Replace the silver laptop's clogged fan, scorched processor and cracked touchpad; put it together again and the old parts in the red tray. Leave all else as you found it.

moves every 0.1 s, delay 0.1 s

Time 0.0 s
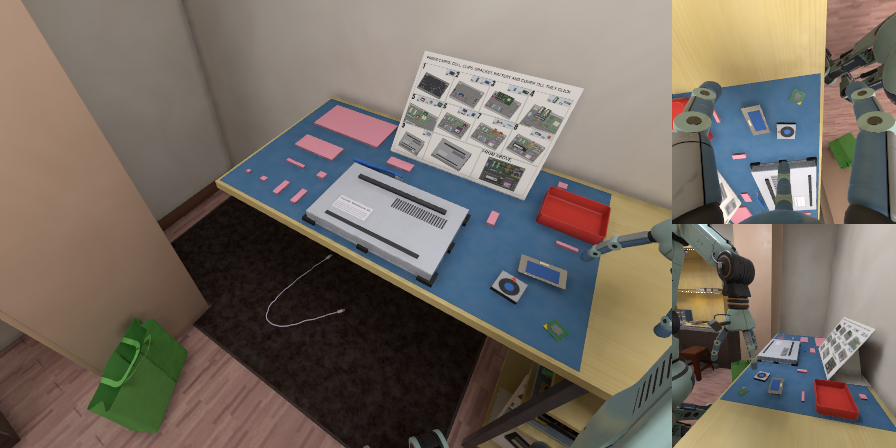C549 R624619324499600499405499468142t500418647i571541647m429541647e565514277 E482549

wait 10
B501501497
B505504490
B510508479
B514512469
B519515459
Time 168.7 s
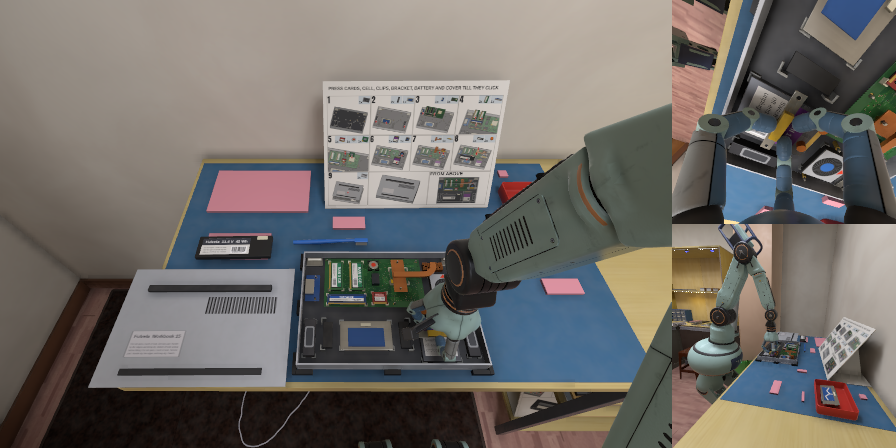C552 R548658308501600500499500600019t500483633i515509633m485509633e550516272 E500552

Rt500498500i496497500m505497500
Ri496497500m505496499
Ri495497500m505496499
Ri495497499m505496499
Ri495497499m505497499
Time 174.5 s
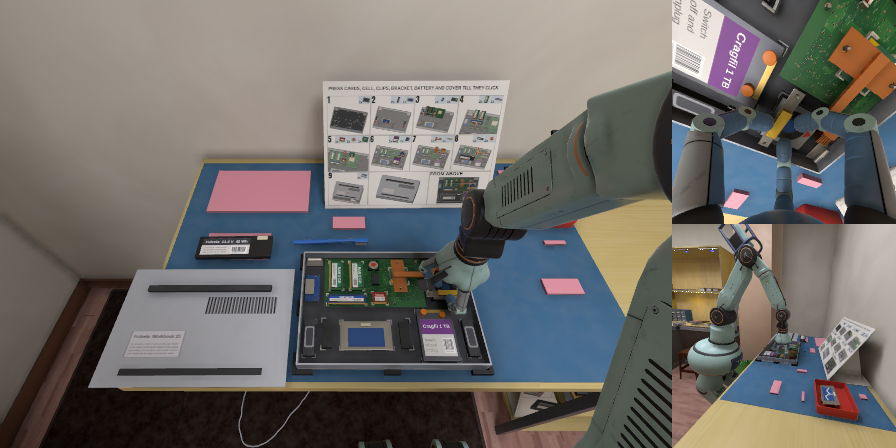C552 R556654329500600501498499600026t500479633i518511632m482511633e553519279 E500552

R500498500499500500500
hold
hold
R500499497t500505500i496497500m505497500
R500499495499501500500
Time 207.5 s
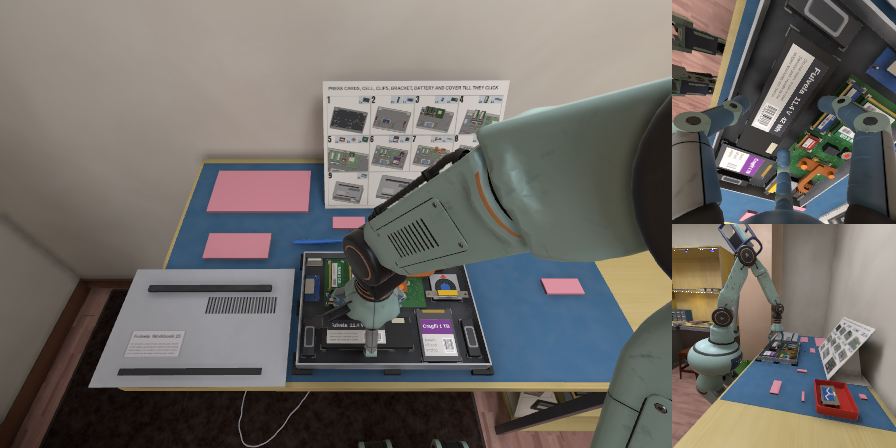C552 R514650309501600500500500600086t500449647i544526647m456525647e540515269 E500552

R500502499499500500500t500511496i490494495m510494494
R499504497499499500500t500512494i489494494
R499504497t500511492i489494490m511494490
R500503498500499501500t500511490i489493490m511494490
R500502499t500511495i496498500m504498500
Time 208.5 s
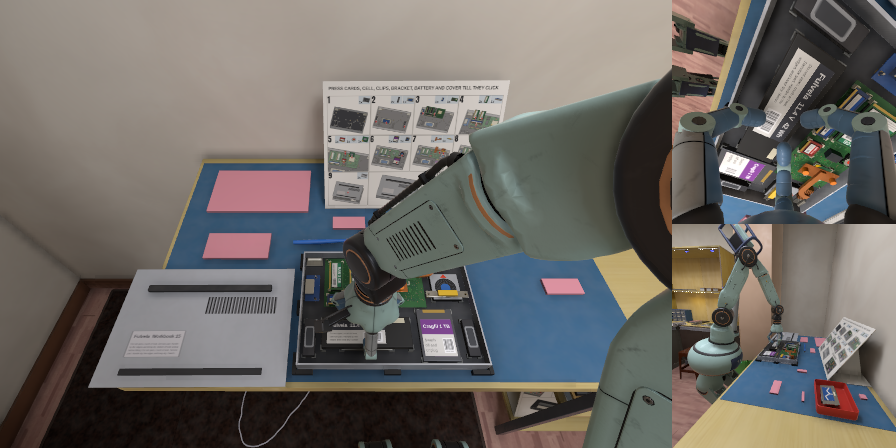C552 R513652308501600499499501600043t500470633i525515633m475515633e540516270 E500552

Rt500499500i497498499m503498499
Rt500507497i487493493m513493493
Rt500502500i500499500m501500500
Ri503502501m497502501
Ri506504503m494503503
R500501500
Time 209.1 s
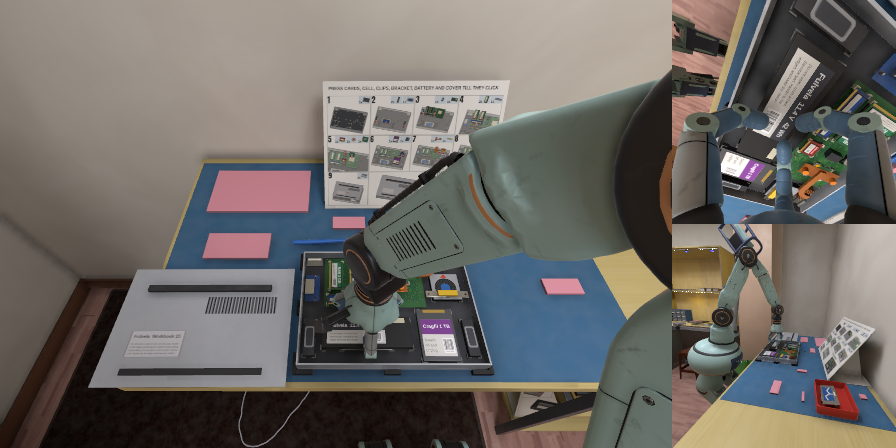C552 R513652308501600499499501600037t500472632i522513632m478513632e540516270 E500552

R500505500
R500509500
R500510500
R500509500
R500508499
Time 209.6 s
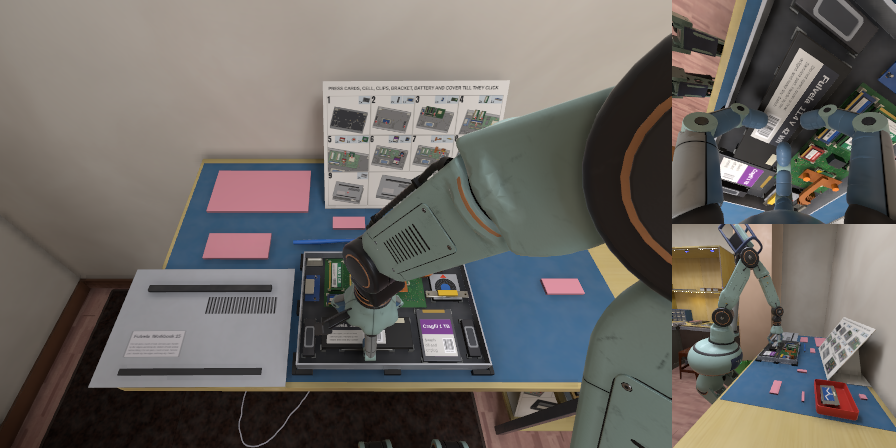C552 R513655308501600499499501600039t500472633i524514632m476514632e538517272 E500552

R500508500
R500508500m499500501
Ri501499502
Rt500500502m499501502
Rm499501503
R500506500m499501502
R500501500t500502500i498498500m502499500
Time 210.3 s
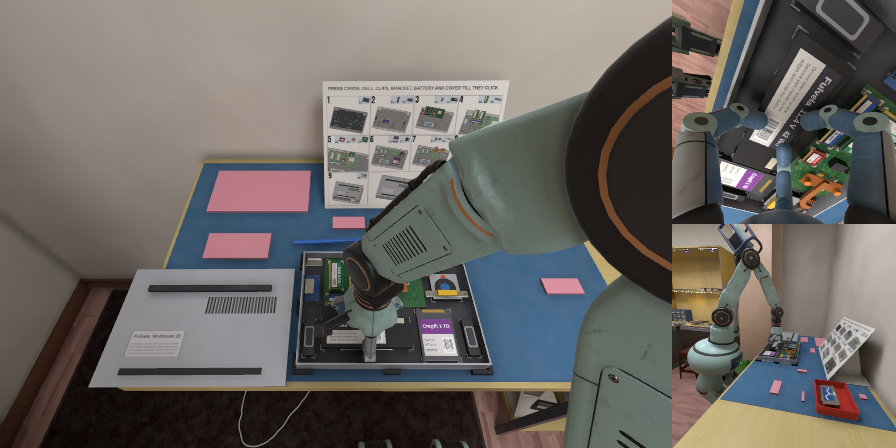C552 R513656308500600499499501600040t500472632i524514631m476514631e538518274 E500552

R500495500t500505499i495496498m505497498
R500490500
R500487500t500498501i502501501m498501501
R500492500
hold
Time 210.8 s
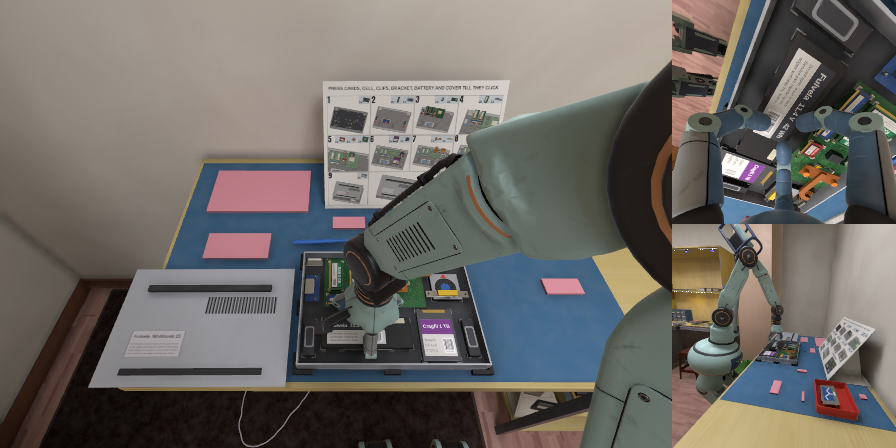C552 R513652308500600499499501600034t500474632i521512631m479512631e539516270 E500552

Rm498501501
R500499500i501501501
R500499501499499500500t500501500
R502495506498494500500i499500500m501500500
R505492512496488500500
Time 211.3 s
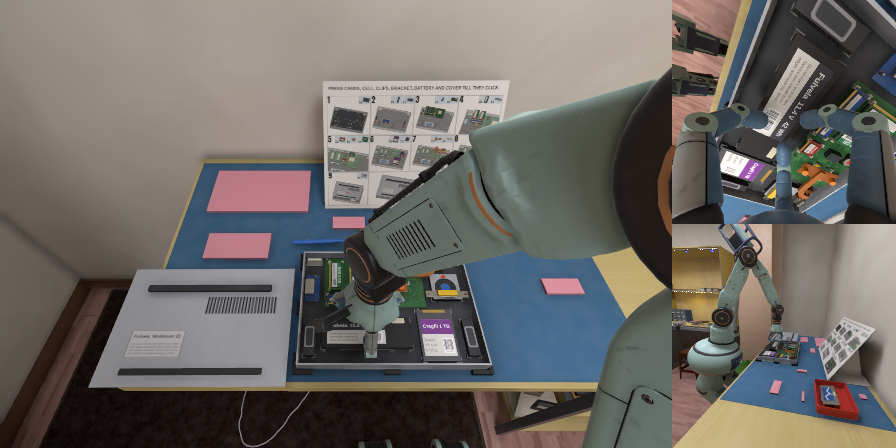C552 R514651309501600498495502600039t500473632i524514633m476514632e540516270 E500552

R509494522494478501500
R512499530492470502500
R513501535490466504500
R513501536490464505500
R514501536490464506500
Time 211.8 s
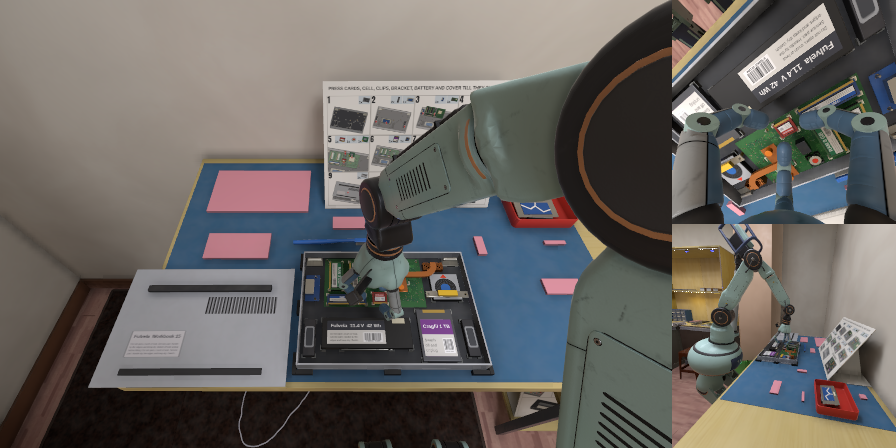C552 R520649325500598482443515581038t500473632i523514632m477514632e540522282 E500552

R513501533491467507500
R510501527493473506500
R507501519495480505500
R504500510497490503500
R502500503499497501500
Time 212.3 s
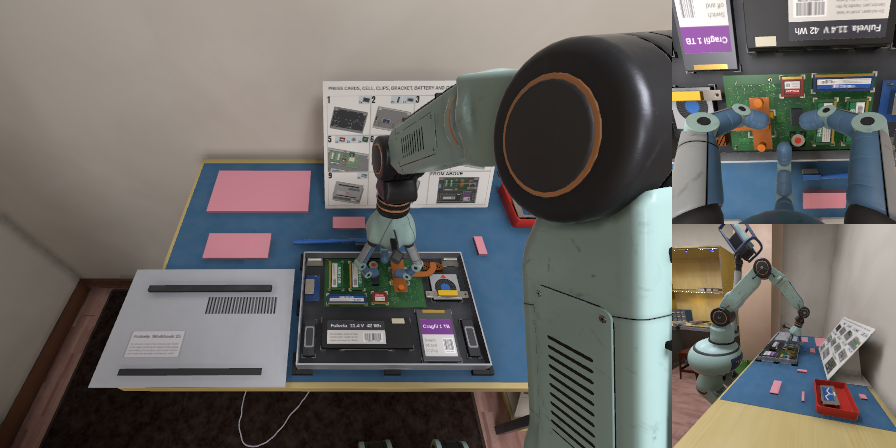C552 R524650337500595469413515547038t500473632i523514632m477514632e541531294 E500552

hold
hold
hold
R485500499
R469500497
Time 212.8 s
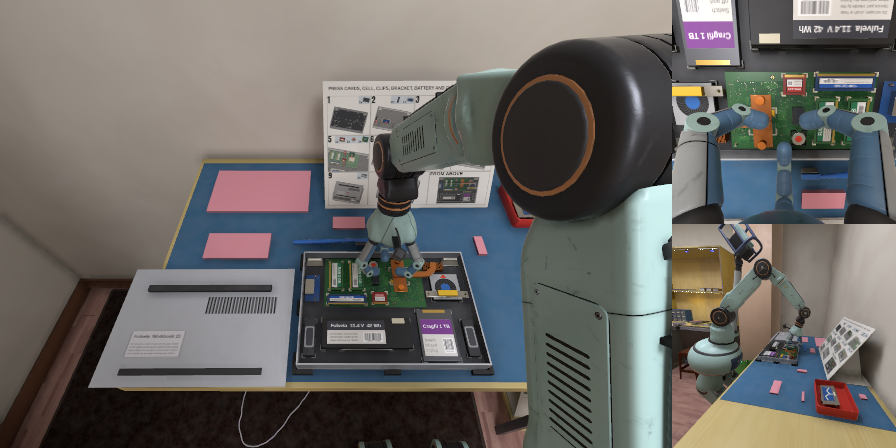C552 R524650337501595469413515547038t500473632i523514632m477514632e541532294 E500552

R455501496
R445500496
R440500496
R439501496
R438500495501500501500
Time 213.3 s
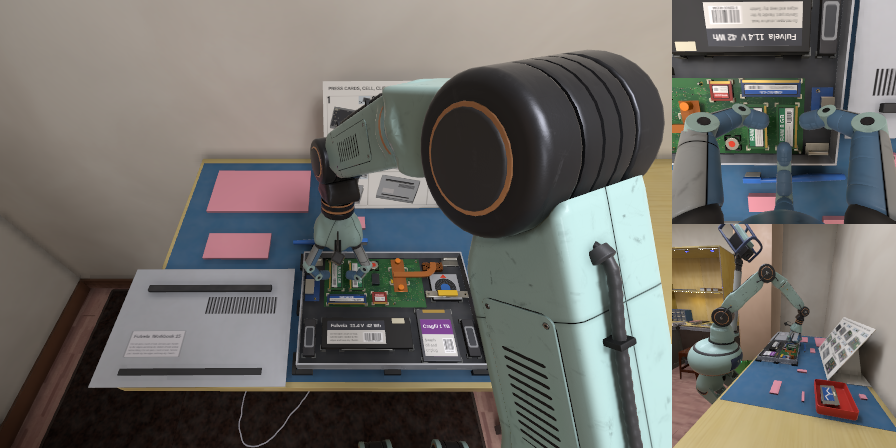C552 R496650335501595470413516546038t500473632i523514632m477514632e530535294 E500552

R438500495
R438500495
R438501495
R439501496
R439500496
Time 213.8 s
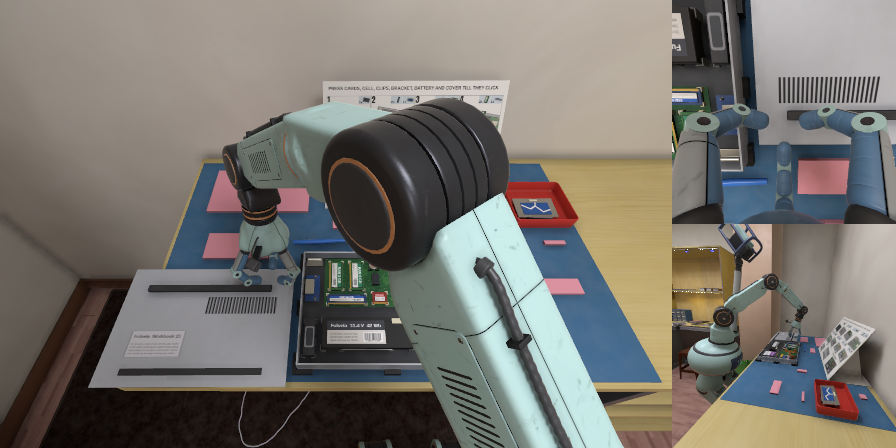C552 R459650331502595470413516546038t500473632i523514632m477514632e509546294 E500552

R439500496
R442502496
R457509496501501501500
R475514498
R489511500
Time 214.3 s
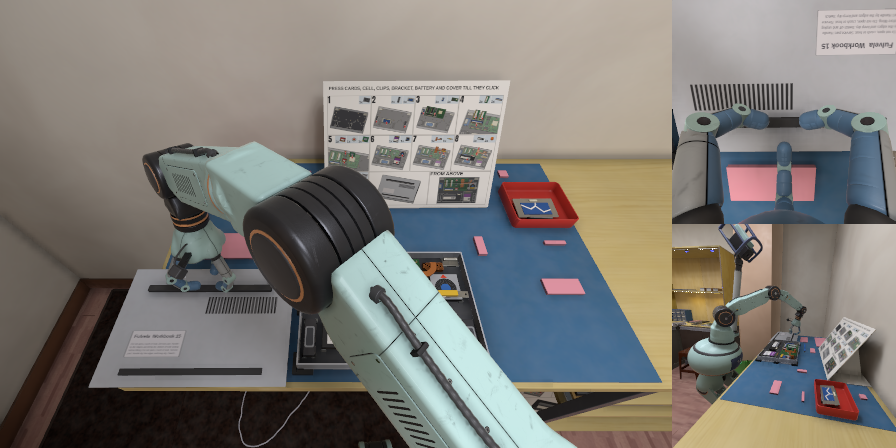C552 R434652329501596471413516547038t500473632i523514632m477514632e496560294 E500552

R497504501
R500500500500500501500
hold
R500501500
R500507499
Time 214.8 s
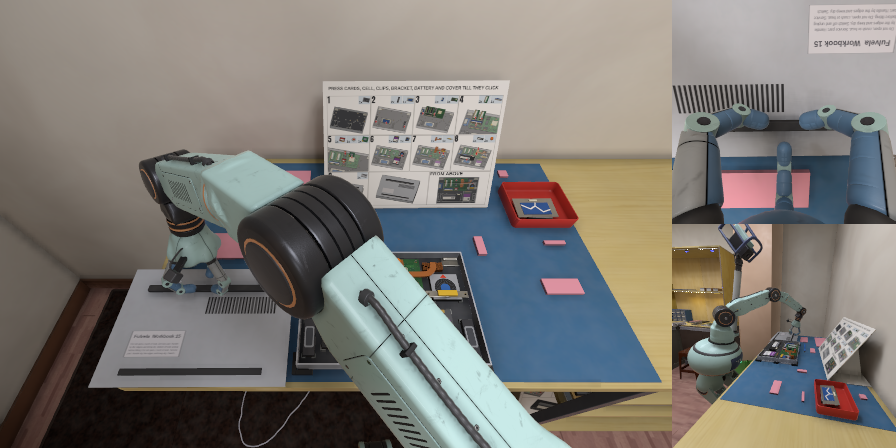C552 R432654329500596471413515547038t500473632i523514632m477514632e494563294 E500552

R500514498500499500500
R500514498
R500511499
R500506500
Rm499500501
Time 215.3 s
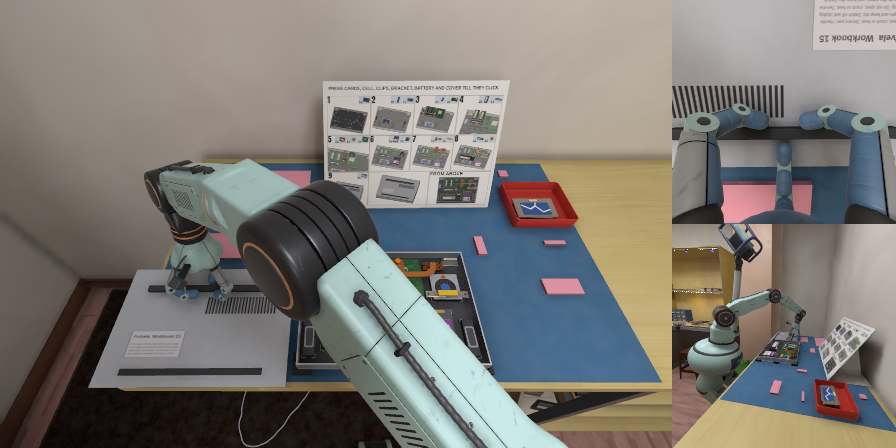C552 R432659328500596471413514546037t500473632i523514632m478513631e493565294 E500552

Rm499500502
Rm498500502
Rt500505500i496497500m502498502
Rm503498501
Rt500504500i496498500m503498501
Rt500503500i496498500m504498500
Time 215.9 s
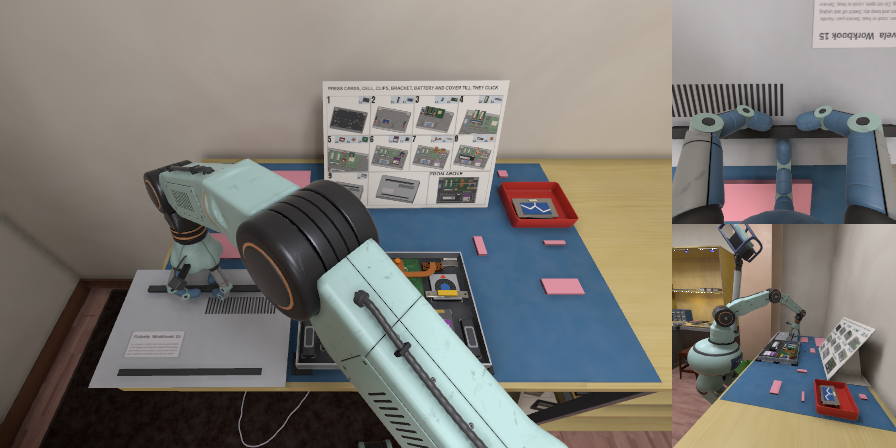C552 R432659329500596472413514546029t500478632i519511632m480511632e493565294 E500552

Rt500503500i496498500
Rt500503500i496498500m504498500
Rt500503500i496498500
Rt500504500i496498500m504498500
Rt500504500i496497500
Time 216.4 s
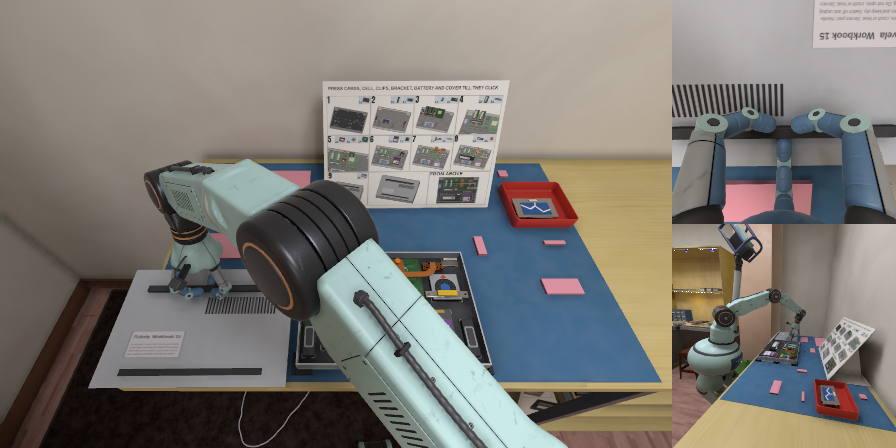C552 R432660329500596472413514546019t500483633i514508632m484510632e493565294 E500552

Rt500504500i496497500m499500500
Rt500504500i495498500
Rt500504500i495498500
Rt500504500i495498500
Rt500505500i495498500m500500501
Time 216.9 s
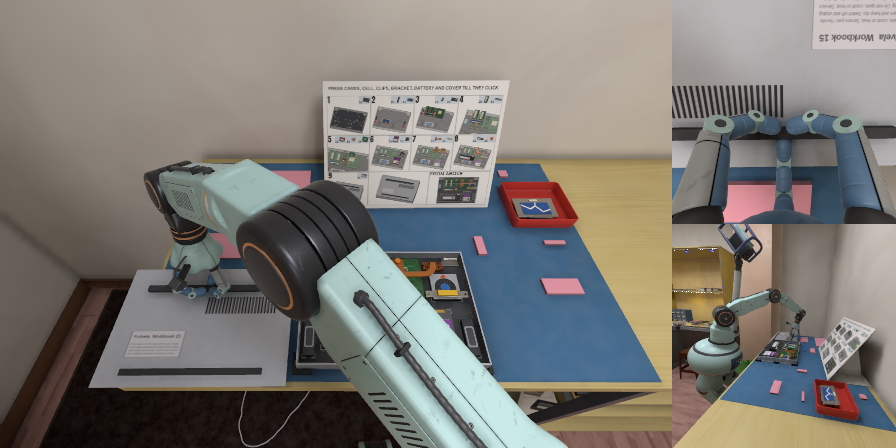C552 R432659328500596472413514546013t500488633i510505633m482510632e493565294 E500552

Ri494498499
Rt500505499i494498499
Rt500506499
Rt500502498i496499497m503498498
Rt500506495i491496492m509495495
Rt500509492i486493488m514492491
Rt500511492i485493487m515491490
hold
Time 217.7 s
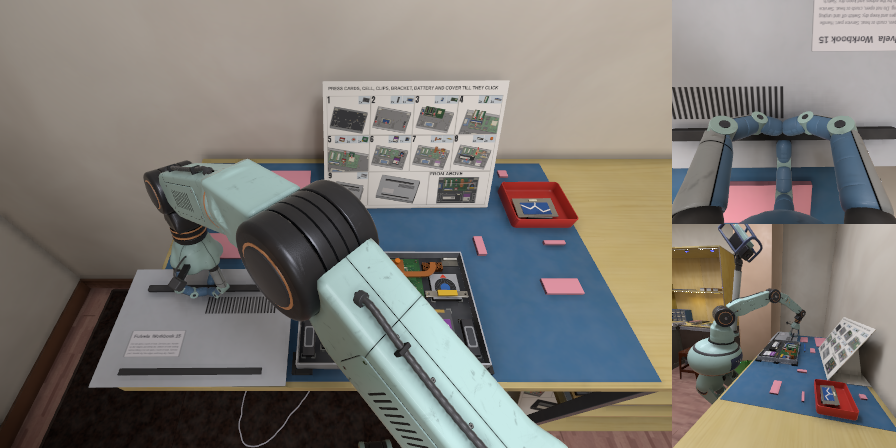C552 R432659328500596472413514546009t500491633i506501632m481511633e493565294 E500552

hold
R500500501
R500497501
R501494500t500509493i488495490m513492491
R501491500t500510492i487494488m515491490
R500488500i486494488
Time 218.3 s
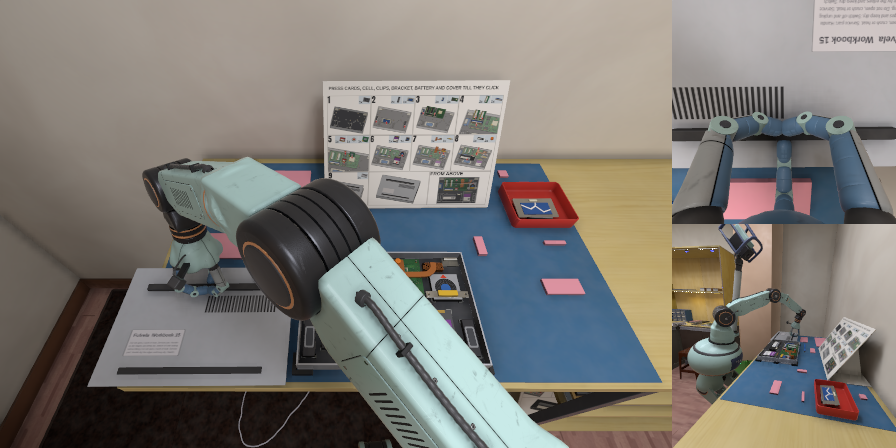C552 R432657328501596471413514546008t500492633i506501632m481511633e493564294 E500552

R500487500
R500490500499500500500
hold
hold
hold
R502490500
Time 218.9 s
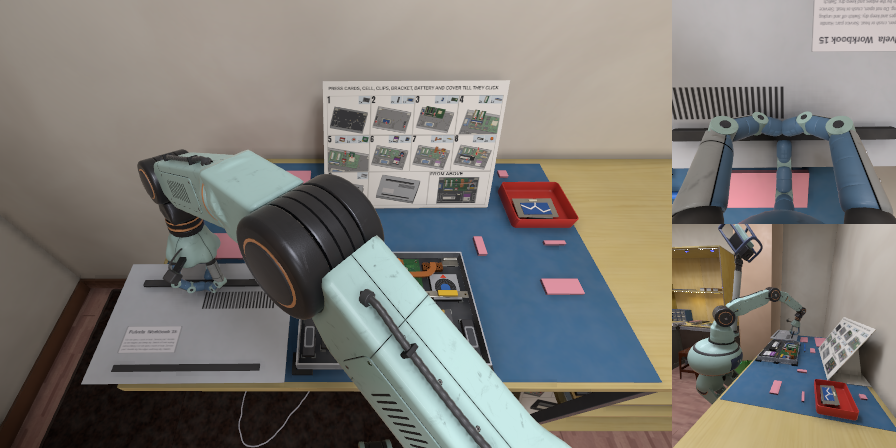C552 R432654328501596471413515546008t500492633i506501633m481511633e494562294 E500552

R507480500500500501500
R521479501
R535484503500500500500
R545491504
R551496504
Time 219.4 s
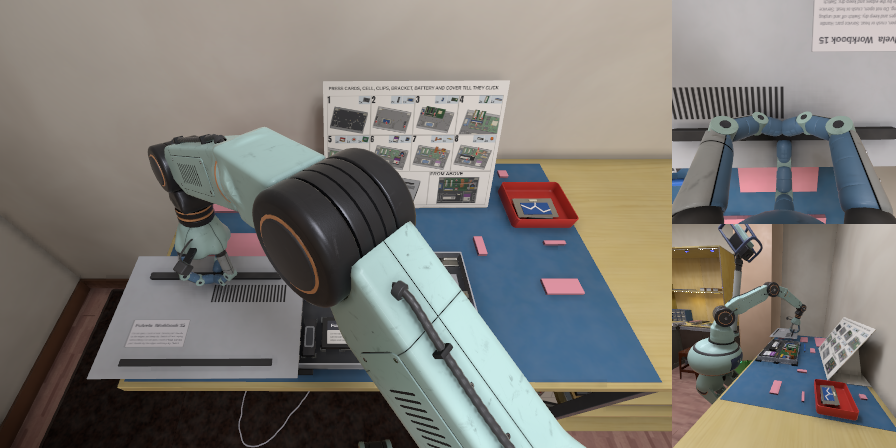C552 R443646329500596472412513546008t500492633i506501633m481511633e503549293 E500552

R553498504
R553498504
R553498504
R553498504
R553498504
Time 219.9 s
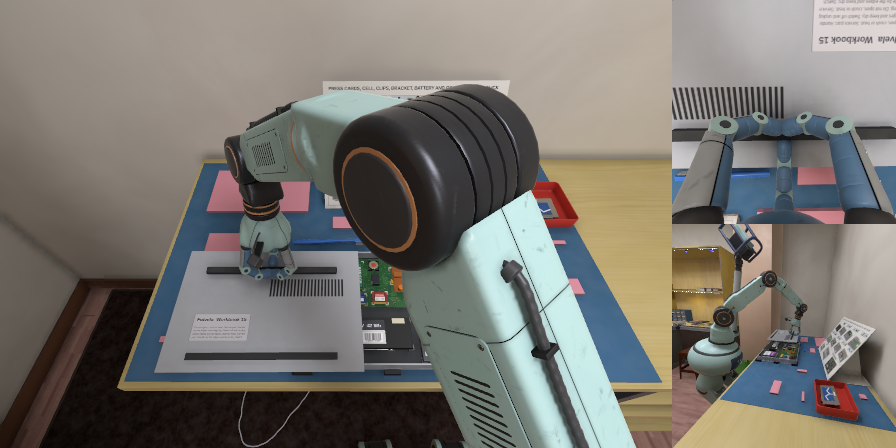C552 R472645332499596472412513547008t500492633i506501633m481511633e519537292 E500552

R553498505
R553498505
R553498504
R553498504
R552498504
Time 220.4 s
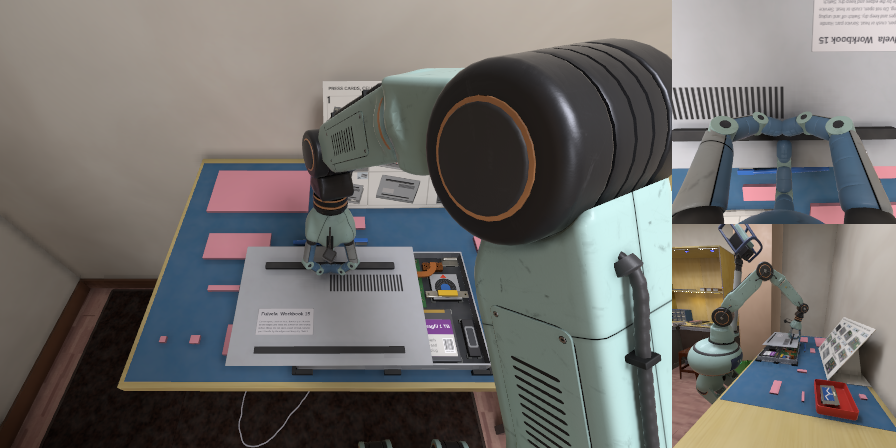C552 R499645334499596471412513546008t500492633i506501633m481511633e531531291 E500552

R550499504500501498500
R544501504
R530508503
R515514502
R506511501
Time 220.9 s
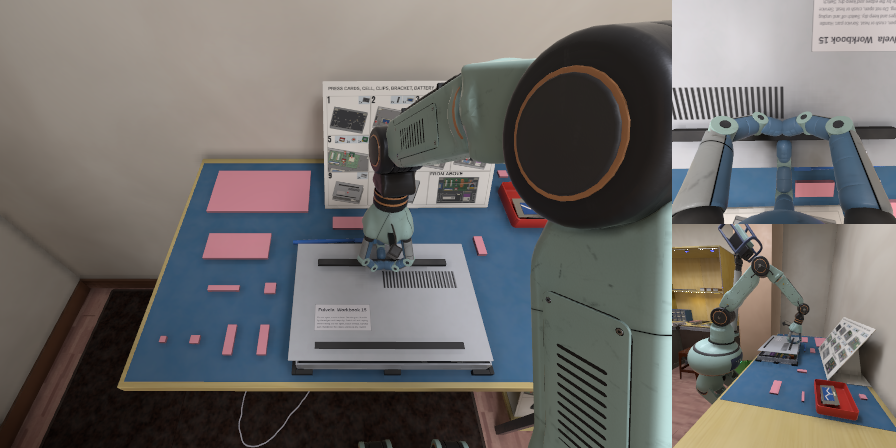C552 R523646337500596472413514547008t500492633i506501633m481511633e541529291 E500552

hold
hold
hold
R500504500
R500509500
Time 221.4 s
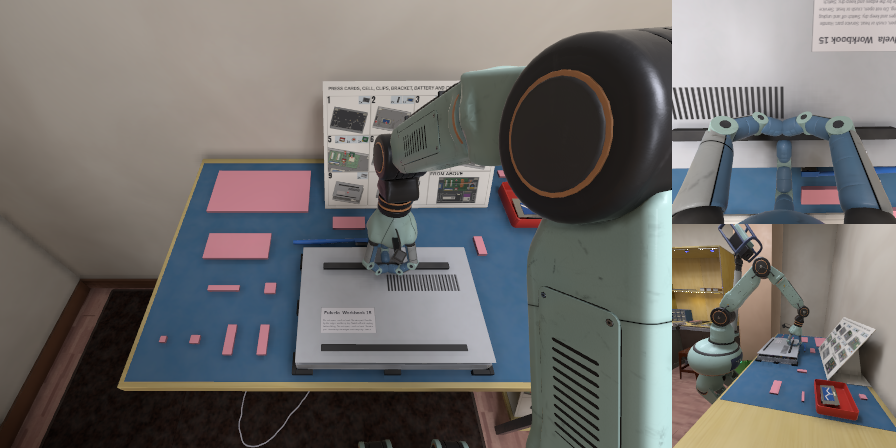C552 R524649337500596472413514547008t500492633i506501633m481511633e541530292 E500552

R500510500
R500507500
R500503500
hold
hold
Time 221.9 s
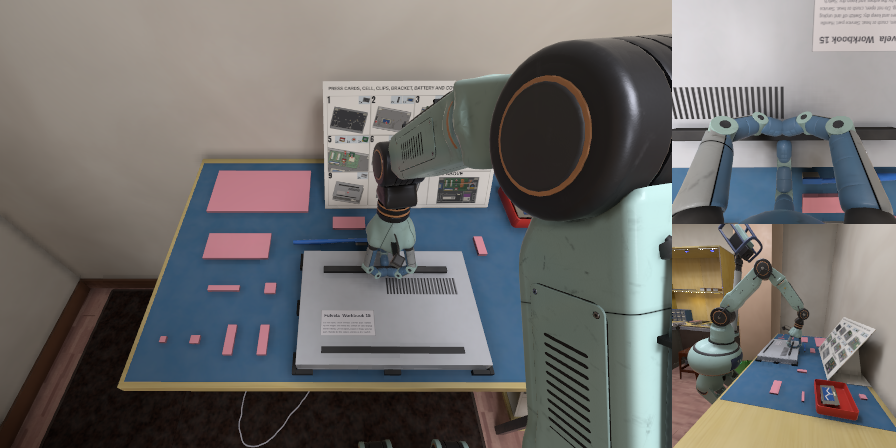C552 R524653337500596472413514547008t500492633i506501632m481511633e541532294 E500552

Rt500508493i488495490m514492491
Rt500499497i498501495m508495495
R500500500t500489501i510508499m501499499
R500499500t500486500i514510500m499501500
R500498499t500488501i514511502m498501500
Rt500495500i508505502
Ri502502501
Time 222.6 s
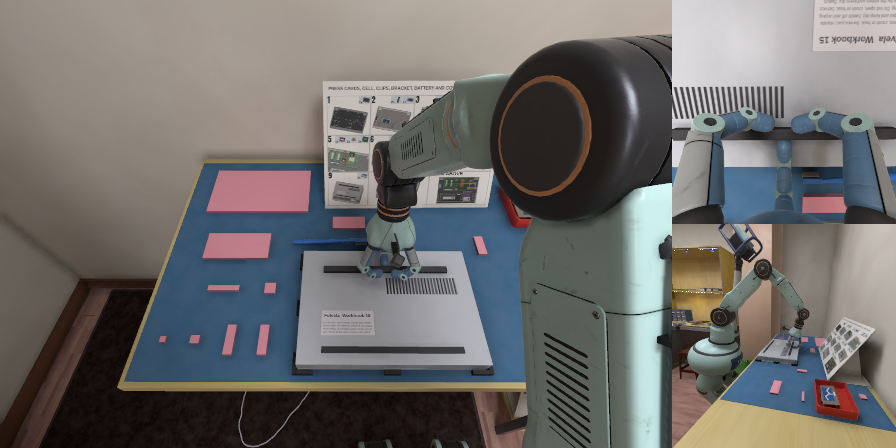C552 R524652337501596471413515547027t500478633i518510632m480512633e541532294 E500552

hold
hold
hold
R500496500
R500492500
R500491500
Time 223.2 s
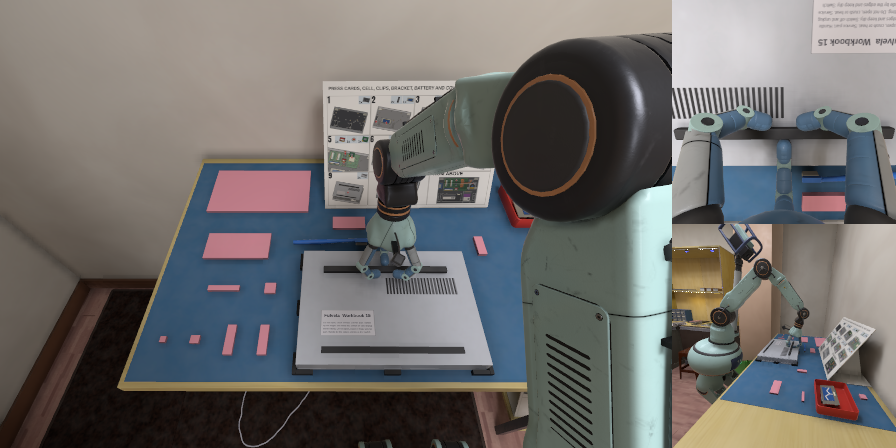C552 R524651337501596471413515547030t500477633i520512633m480512632e541531294 E500552

R500491500
R500494500
hold
hold
R499502487507500500500t500506500i496497500m504497500
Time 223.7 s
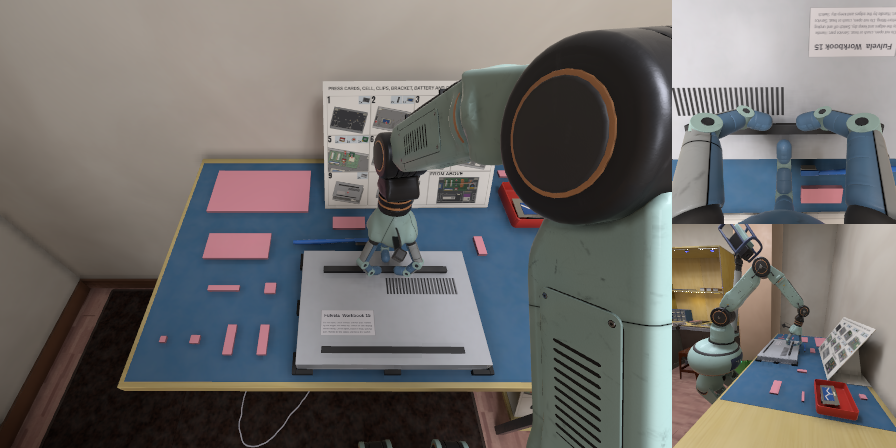C552 R524648337501596471413515547030t500477633i520512633m480512632e541530292 E500552

R499504474514499500500
R500503466517499500500t500505500i495497500m504498500
R501504467517500500500t500504500i495497500m504498500
R500509478512500500500t500503500i495497500m504498500
R500513489506500500500t500504500i495497500m504498500
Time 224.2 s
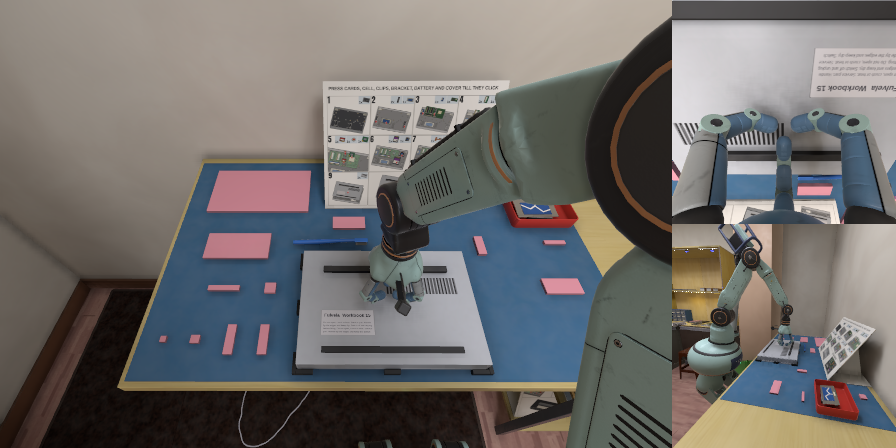C552 R524651323500600498413501549015t500485633i513508633m486508633e543518276 E500552

R500512496t500504500i495497500m504498500
R500509499t500504500i495497500m504498500
R500508500t500505500i495497500m504497500
R501510500i496498500m504498500
R501510500t500504501i496498501m504498501
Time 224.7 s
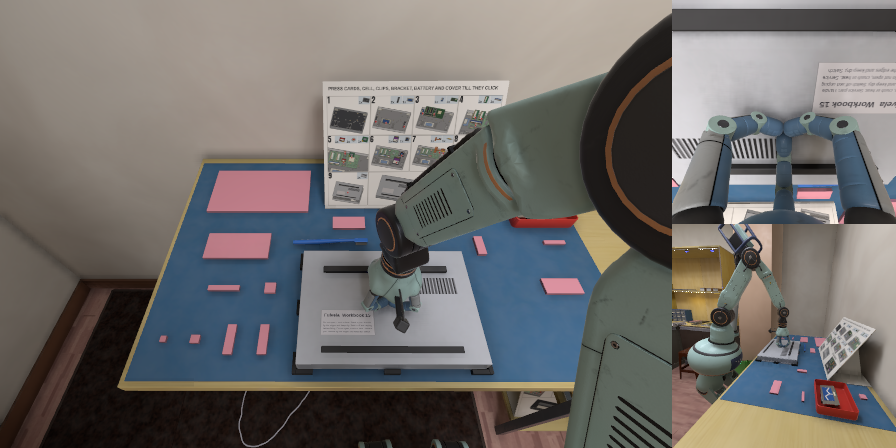C552 R524655322500600501413500549002t500491632i506504632m491505632e542519278 E500552

Rt500503501m503498501
R500509500t500504501m503498501
Rm504497501
R500508500t500493500i507503500m495502500
R500502501t500479500i520510499m483509499
R500494502t500474501i523512499m480511499
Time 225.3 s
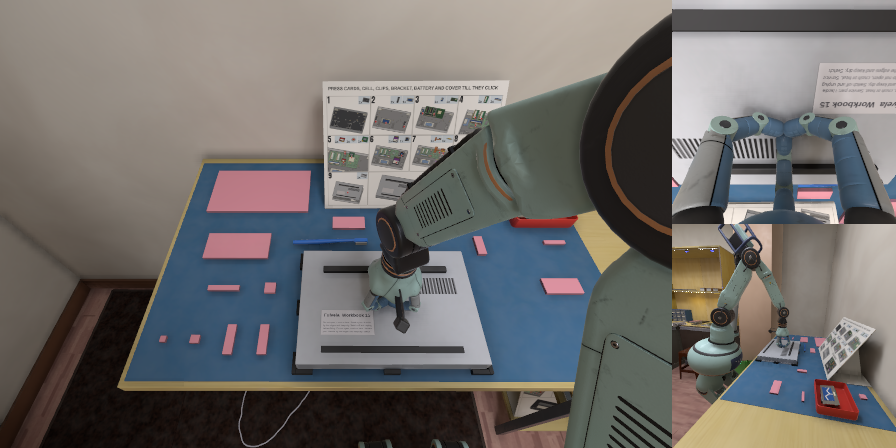C552 R524655322500600500413500549012t500486631i512507631m488507631e542519277 E500552

R500487507496500499500t500478501i519511500m483510500
R500485514492500500500t500496500i504503501m495503501
R500488523488500500500t500505500i497499501m502499501
R500493529485500500500t500507500
R500496529485500500500
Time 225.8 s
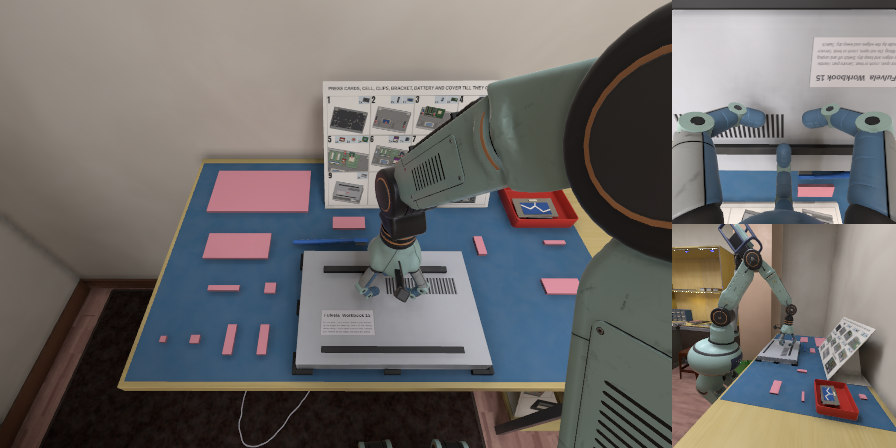C552 R524649331501599483413509548040t500472633i524514632m476514632e542523284 E500552

R500497525487500500500
R500498514492500500500
R500499504
hold
R500500500
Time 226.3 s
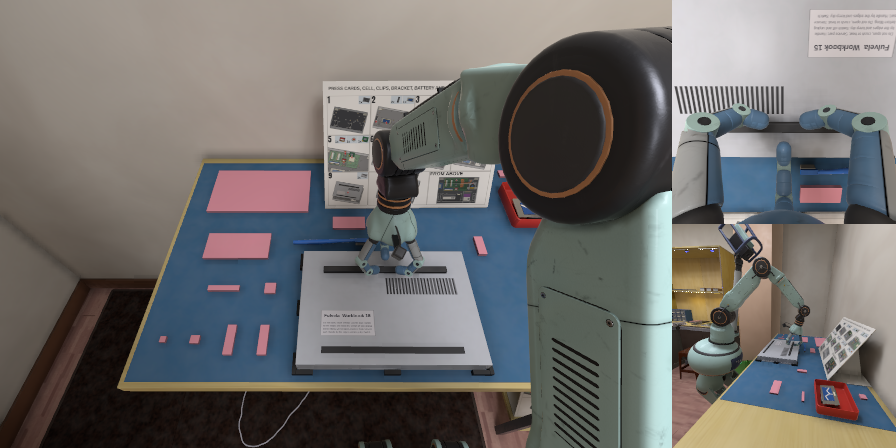C552 R524647337501596471413515546038t500473633i523514632m477513632e541530292 E500552

R500498500t500494501i506503502m494503502
R500488500t500491507i513507513m487508513
R500475500t500476514i521512514m478513514
R503465498501503499500
R507460495501507498500
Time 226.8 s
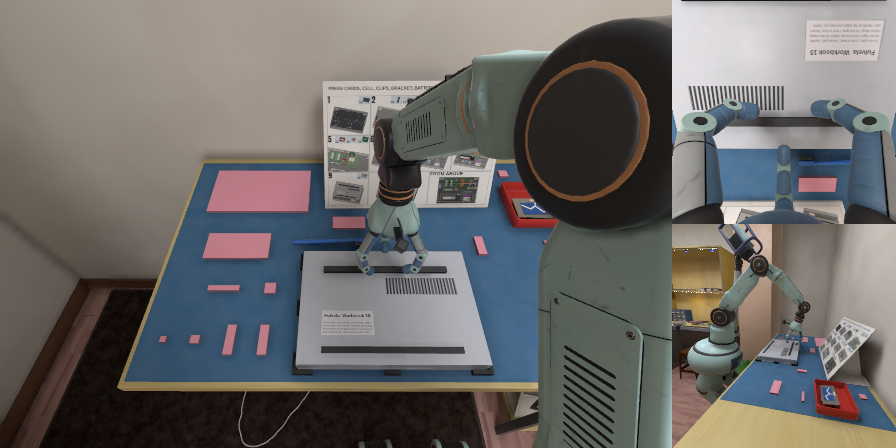C552 R525638337501596472414515548082t500452646i542524646m457525646e542525287 E500552

R517462490503514497500
R525467485506520495500
R531475481507525494500t500499499
R532483480507527494500
R532486481507528495500t500499500
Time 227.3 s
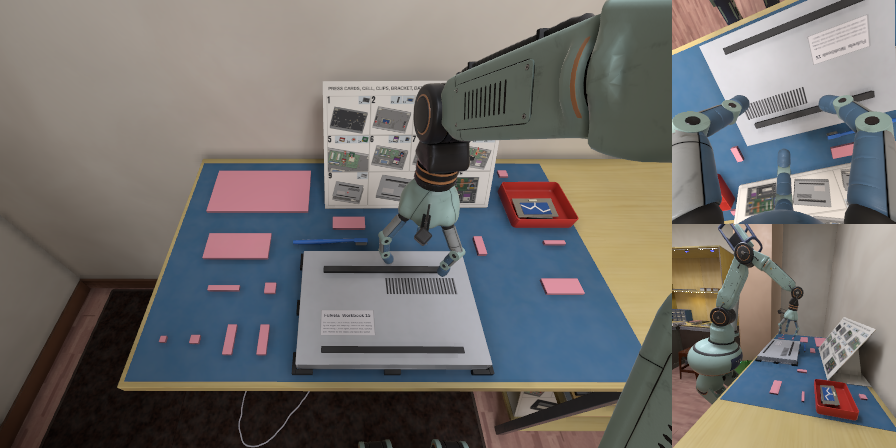C552 R538622329500598483440514579089t500448647i545526647m454527647e549514267 E500552

R533486481508528496500
R533487481508528497500
R532487480507528497500
R528488483506524498500
R523490486505520499500
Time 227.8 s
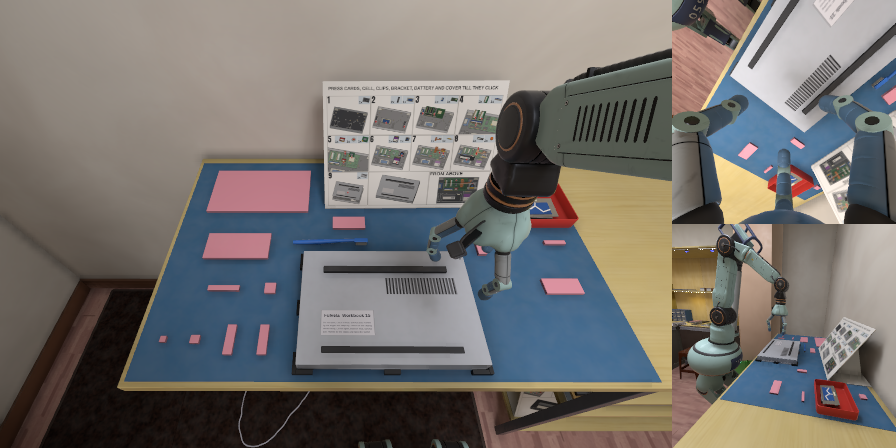C552 R554615320500600496484504599090t500447647i545526647m454527647e552508250 E500552

R514494492503512499500
hold
hold
hold
hold
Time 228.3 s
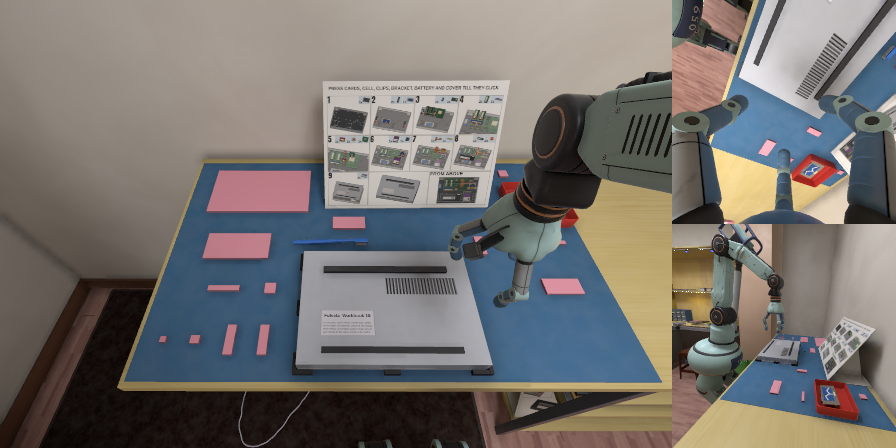C552 R559613318500600500499500600090t500447647i545526647m454527647e552507242 E500552

hold
hold
hold
hold
hold
